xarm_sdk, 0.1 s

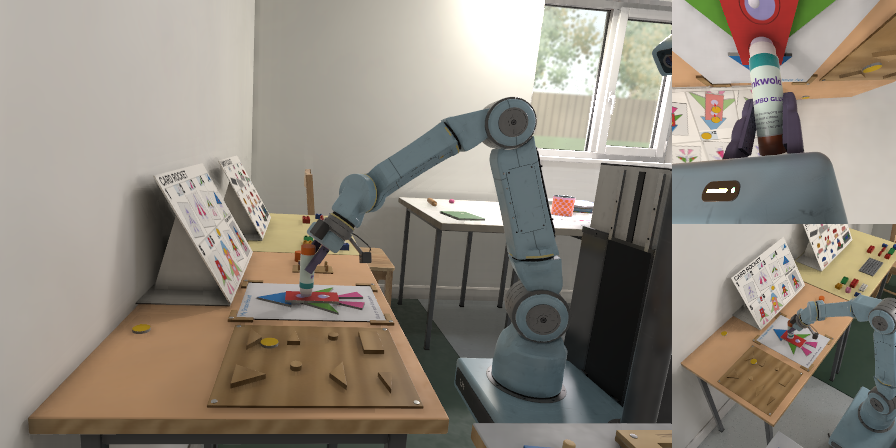R 559 -19 82, 54 18 -82, -36 93 -4, 29. Base. Camera 571 870 349, -7 -98 -19, -100 6 6
arm.set_servo_cartesian([559.3, -19.2, 81.8, -177.5, 34.9, -157.5])
arm.set_gripper_position(337)
base.move(0.0, 0.0, 0.0)

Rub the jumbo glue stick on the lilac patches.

arm.set_servo_cartesian([561.1, -21.3, 78.8, -177.4, 35.0, -157.5])
arm.set_gripper_position(0)
base.move(0.1, 0.0, 0.0)
